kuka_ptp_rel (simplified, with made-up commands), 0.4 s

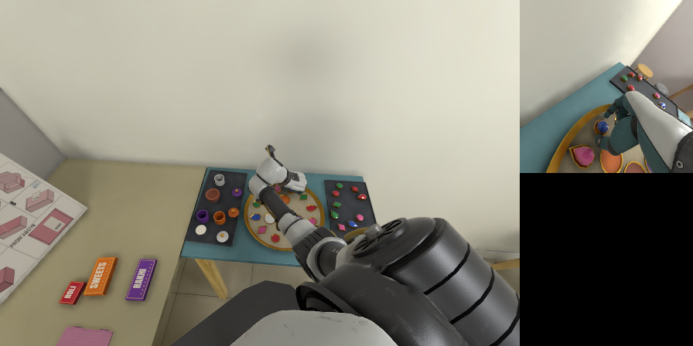R joints 16 14 63 -24 -85 117, 418 -470 804, 16 -7 -99, -43 -90 0, 23, tips 15 21 124, 15 72 126, 6 45 65, -10 41 58, -22 41 53. Torso joints 449. Base. Head -36 50. Camera 54 -49 1547, 52 -37 -77, -58 -81 0

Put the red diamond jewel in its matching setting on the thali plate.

PTP_REL {A1 -2.74, A2 3.02, A3 5.20, A4 2.78, A5 -2.13, A6 -0.10}
GRIP(22.1)
SET_thumb({thumb_x -0.1, thumb_y 2.0, thumb_z -0.1})
SET_index({index_x 0.0, index_y -1.5, index_z 0.0})
SET_middle({middle_x 0.0, middle_y -3.1, middle_z 7.0})
SET_ring({ring_x 0.1, ring_y 0.5, ring_z 1.2})
SET_little({little_x 0.3, little_y -0.7, little_z 2.6})
